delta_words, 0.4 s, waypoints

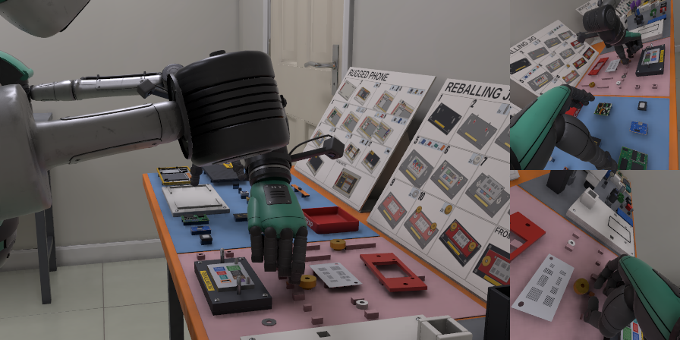R 46 324 777, 1 100 -3, 15 -3 -99, 6, tips 18 32 106, 18 61 108, 7 44 74, -10 40 66, -22 40 59. L -66 245 1072, 7 96 -29, -79 23 57, 96, tips 15 12 123, 21 -106 124, 4 -106 125, -13 -107 122, -28 -104 102. Base. Camera 335, 0 21 98, 100 0 0

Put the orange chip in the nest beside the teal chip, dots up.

R down 6 near 1 close 1t500502500i500497500m500500500r500501499l500500500 L right 0 B501500500
